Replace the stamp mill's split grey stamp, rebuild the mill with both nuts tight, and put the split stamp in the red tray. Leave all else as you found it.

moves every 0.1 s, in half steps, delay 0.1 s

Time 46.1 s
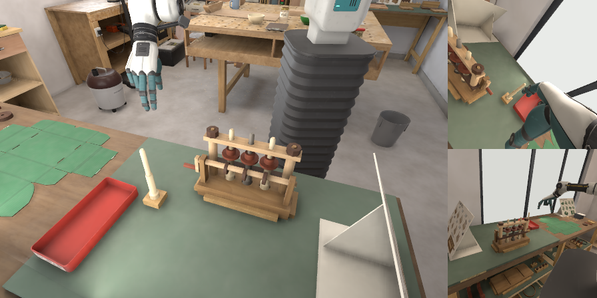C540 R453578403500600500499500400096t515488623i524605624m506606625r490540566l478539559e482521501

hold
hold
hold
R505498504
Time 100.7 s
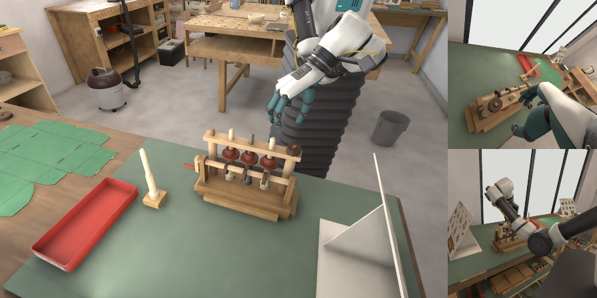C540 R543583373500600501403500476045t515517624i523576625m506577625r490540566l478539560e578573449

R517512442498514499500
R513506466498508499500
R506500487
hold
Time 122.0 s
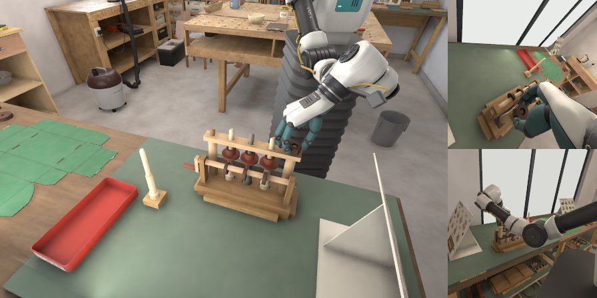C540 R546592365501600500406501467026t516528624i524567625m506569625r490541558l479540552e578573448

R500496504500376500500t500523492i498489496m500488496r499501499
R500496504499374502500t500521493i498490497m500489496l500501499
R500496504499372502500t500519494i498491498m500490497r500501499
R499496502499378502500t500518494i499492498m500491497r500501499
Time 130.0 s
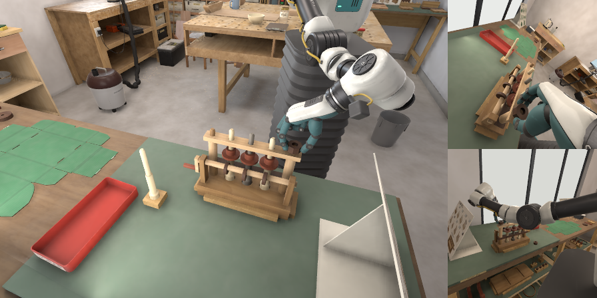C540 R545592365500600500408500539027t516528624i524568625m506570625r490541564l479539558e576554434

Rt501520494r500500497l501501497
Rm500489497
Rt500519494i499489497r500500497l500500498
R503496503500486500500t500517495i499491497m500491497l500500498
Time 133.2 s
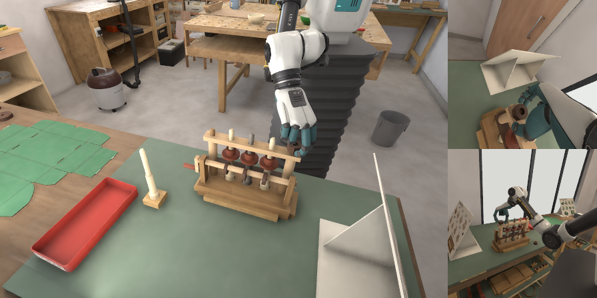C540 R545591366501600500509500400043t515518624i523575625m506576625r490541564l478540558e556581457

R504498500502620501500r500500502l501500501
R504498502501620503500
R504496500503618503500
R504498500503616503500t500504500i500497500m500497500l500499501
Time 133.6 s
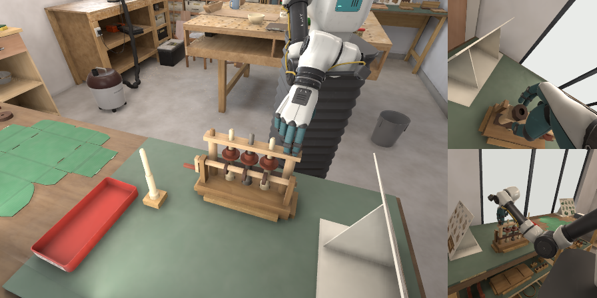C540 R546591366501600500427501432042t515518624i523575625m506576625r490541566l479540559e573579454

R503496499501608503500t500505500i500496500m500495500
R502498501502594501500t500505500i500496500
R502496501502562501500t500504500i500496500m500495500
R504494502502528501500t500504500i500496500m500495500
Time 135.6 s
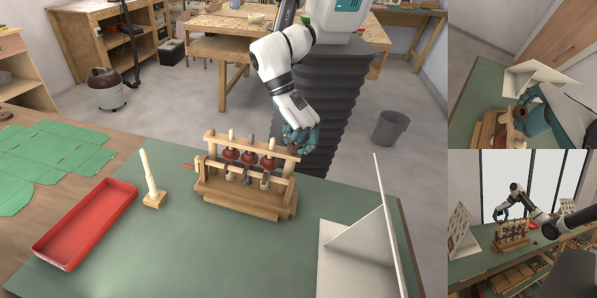C540 R545591366499600500583501444027t516526624i524567625m507568625r490542557l478540552e542570449

R499496502499436497500t499506498i499498499m500497499
R500496500501470498500t500499500i500501500m500501500r500499501l500499501
R499496502500494500500t500497500i500503500m500503500
R501496503500506500500t499495500i500504500m500505500
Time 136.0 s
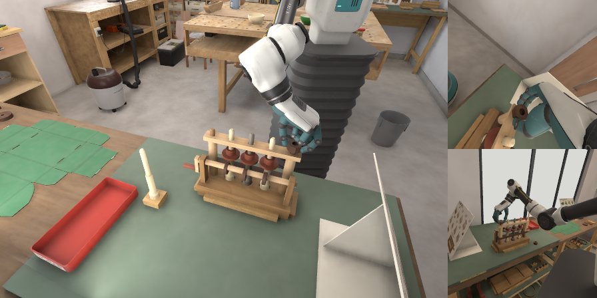C540 R545591366500600500595500469030t517524624i524569625m507570625r490541557l478540552e542563443

R501496503500532500500t499493500i500507500m500507500r500500502l501499502
R503496503502562501500t499495500m500504500r500498503l501498503
R505498504502592501500r500499506l501499505
R505496504500610500500t499499500
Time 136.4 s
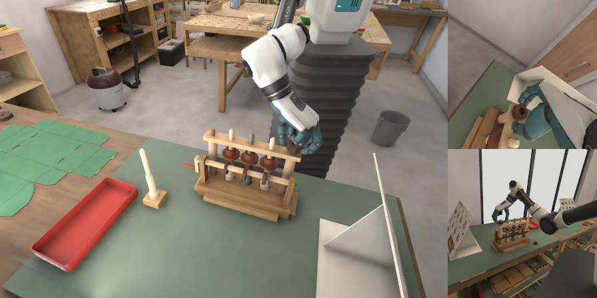C540 R545591366500600501577501436042t516519624i524575625m507576625r490539561l479538555e542571450

R505496502498618499500
R506496501498620499500r500500502l500500502
R504498500500618500500r500500502
R504496500502616501500
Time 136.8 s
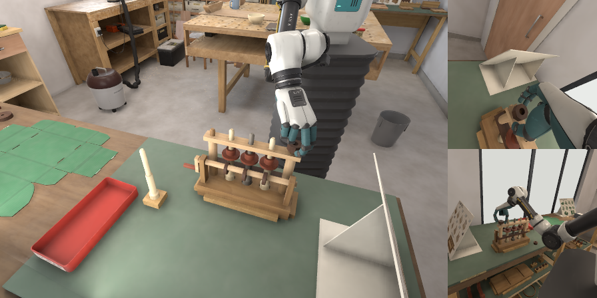C540 R545591366501600500508500400043t515518624i524576625m507576625r490540565l479538558e556581457

R504498500501618503500r500501501l500501501
R504498500501622503500
R504498502501626503500
R503496499501624503500
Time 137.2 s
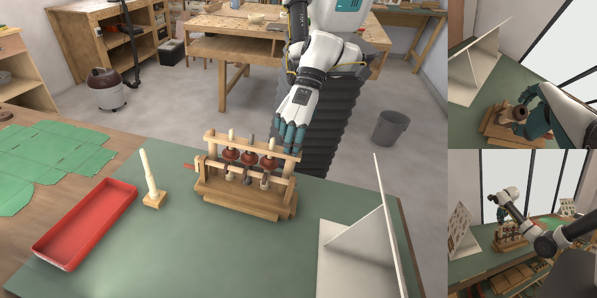C540 R545591366501600499431501427043t515518624i524576625m507576625r490540566l479539559e574579454

R503496499502622501500
R503496499504620502500
R502496501504614502500t500505500i499496500m500495500
R502494501502604501500
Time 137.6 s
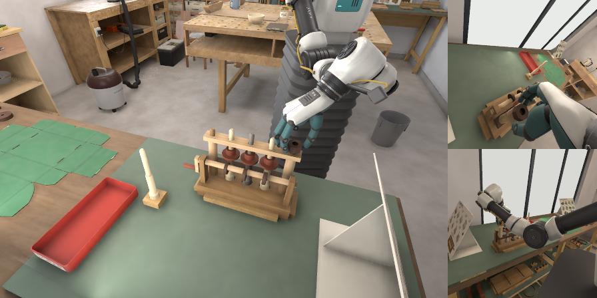C540 R546591365501600500400501500041t515519624i524575625m507575625r490540566l479539559e578565442

R501494503500586500500i500496500m500495500
R501494503500550500500t500504500i500496500m500495500
R501496503500518500500i500496500m500499500
R503496503500504500500t500503500i500496500
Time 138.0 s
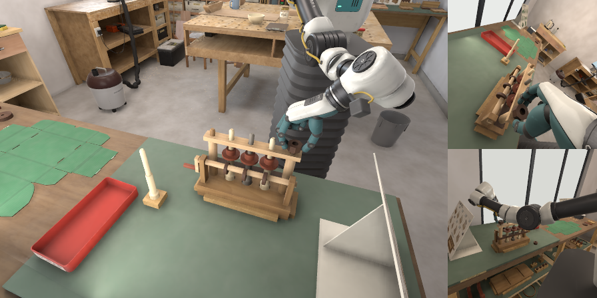C540 R545591365500600500408500539031t515524624i524570625m507570626r490540566l479539559e576554434

Ri500499500m499497499
Rt501513497i499495499m499491497r500500498l500500498
Rt502522493i498490497m499487495r500500497l501500497
Ri498489497
Rt501521494i499488497m500487496r500500497l501501497
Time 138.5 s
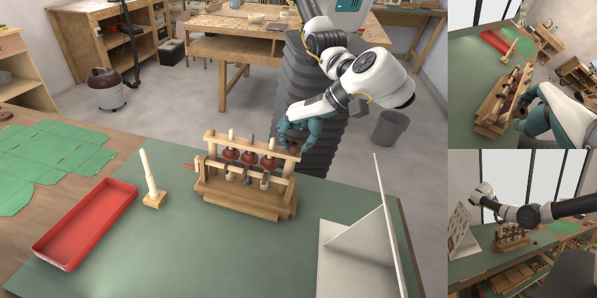C540 R545591365500600500408500539027t516527624i523568625m506569625r490540564l479539557e576554434

Rt501520494i499489497r500500497
Rt501519494l500500498
R503496503500490500500t501517495i499491498m500488496r500500497l500500498
R504496502500462500500t500516496i499492498m500489497l500500498
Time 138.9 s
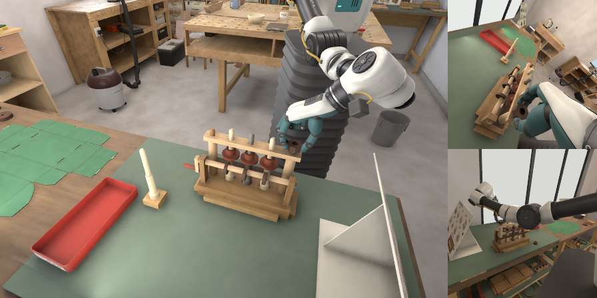C540 R545591365500600500408500539027t516527624i524568625m506569625r491540561l479540554e576555435

R505496502500430500500t500515496m500490497r499501497l500501498
R505496502499404502500t500516495m499489496l500501498
R505496504497390501500t500518495i498491498m499488496
R503496503497384501500r500501499l500501499
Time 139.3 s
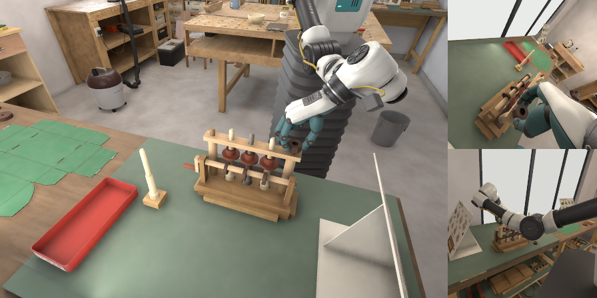C540 R546591365500600500400500490027t516527624i524568625m506569625r490541557l479541552e578569445

R502496505500380500500r500501499l500501499
R502496505499382502500
R502496505499382502500
R500496504497382501500t499516495m500490496r500501499
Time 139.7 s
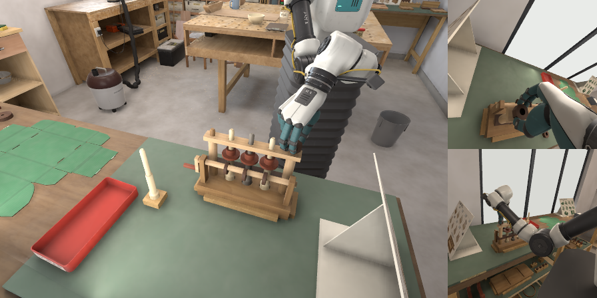C540 R546591365500600500439500421026t516527624i523568625m506569625r490542556l478542551e571580455

R500496504500382500500
R501496503500384500500i499493498m500490497
R501496503501388498500
R499496502499400497500t501518495i499492498
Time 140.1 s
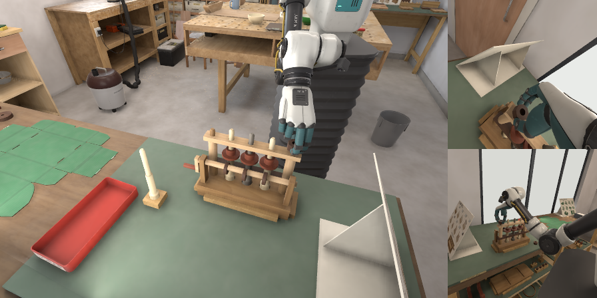C540 R546591366499600500515500401027t515526624i523567625m506569625r490543556l478542551e553580456

R498496504499420497500
R499494502499454497500
hold
R501496503
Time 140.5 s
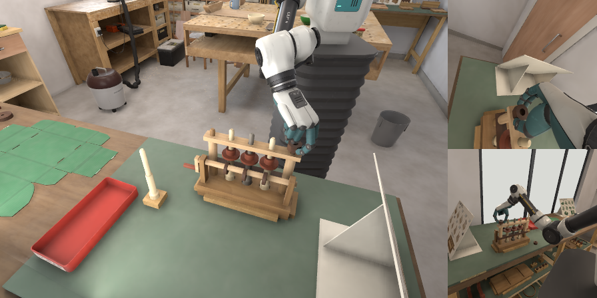C540 R545591366500600500558500418027t515526624i523567625m506568626r490543556l478542551e545576454

hold
Rt499514496i499495498m501492497
Rt499511497i499496499m501493498
hold
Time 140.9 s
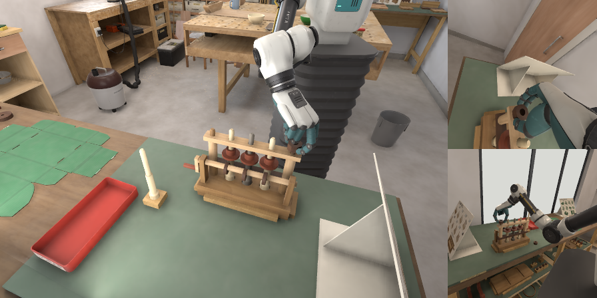C540 R545591366501600500558499418027t515526624i523567625m507569626r490543556l478542551e544576454

Rt499513497i499495499
hold
R502486501t499512497
R502470501t500511498
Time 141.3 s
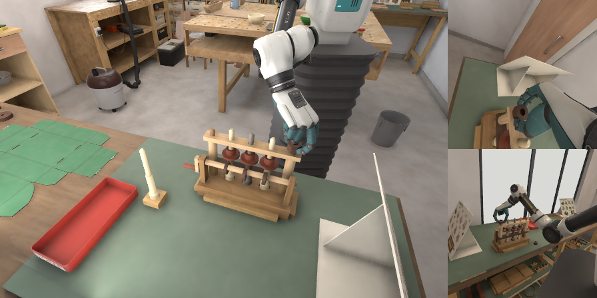C540 R545590366501600500558499418027t514526624i523567625m507569626r490543556l478542551e544576454

R503458503t500510498i500496499m500493498
R506458507
R514470513499496502500m500494498
R525488522502494501500
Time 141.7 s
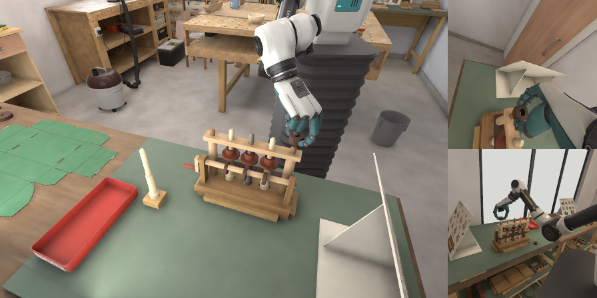C540 R546583367500600499559499419027t514526624i524567625m507569626r490543556l478542551e544574452

R538512532502492501500t501510498
R548532540500490500500
R557556540500486500500
R561574535500482500500
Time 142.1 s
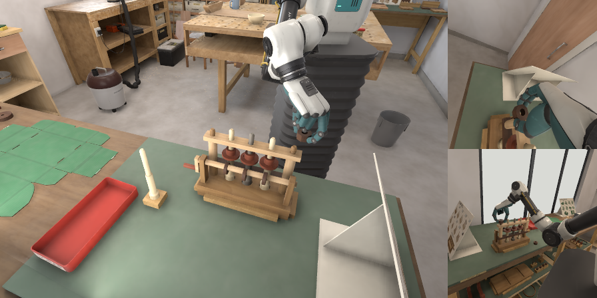C540 R554590373500600500564500423028t514526624i524567625m507569626r490543556l478542551e550580458

R561586525500482500500
R556592516500482500500
R555598509500482500500
R553598508500482500500
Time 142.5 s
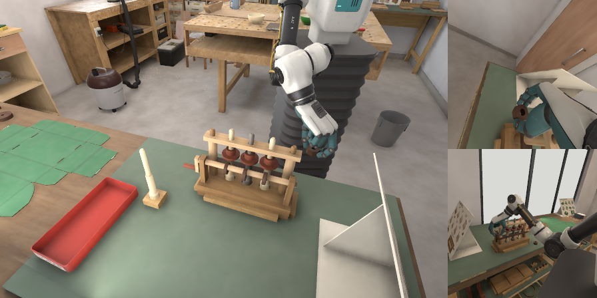C540 R566608377500600500573500432028t514526624i524567625m507569626r490543556l478542551e559586464

R551598507500484500500
R551596507500484500500t501511497i499496499m500493497
R548588506500486500500t501513497m499492497
R539580506497488501500t502514496i499495499
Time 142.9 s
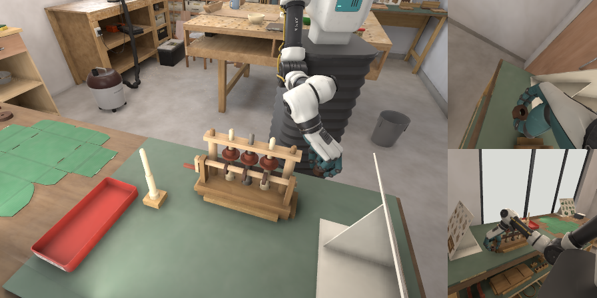C540 R576628378500600501580500440027t515526624i524567625m507569625r490543556l478542551e567588467

R523564503497492501500
R512546503
R504524502t500512497
R503508503500500500500t499508498i499496499m501494498
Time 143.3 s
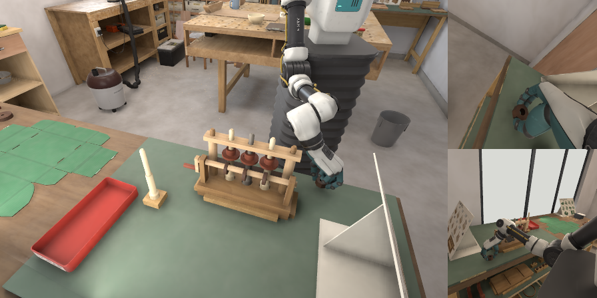C540 R579639378500600500582500443027t516526624i524567625m506569625r490543556l478542551e568588467

hold
hold
R502496501t500509498i499497499
hold
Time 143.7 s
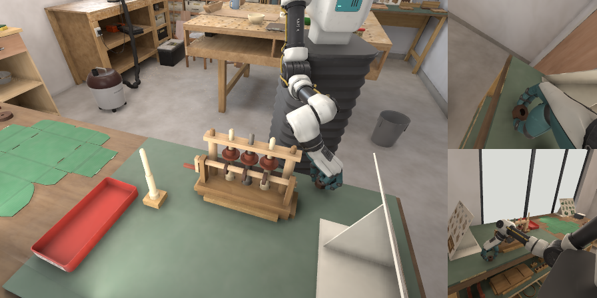C540 R579639378500600500582500443028t515525624i524567625m507569625r490543556l478542551e568588467

hold
hold
R503504503
R503512503
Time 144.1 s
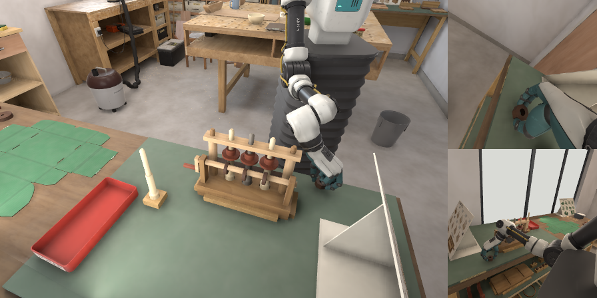C540 R579639378500600500582500443028t515525624i524567625m507569625r490543556l478542551e568588467

R503518503
R504514502497500501500t500507499i499498500m500496499
R502508501t500502500i500499500m500499500
Rt500499500i500501500m500501500
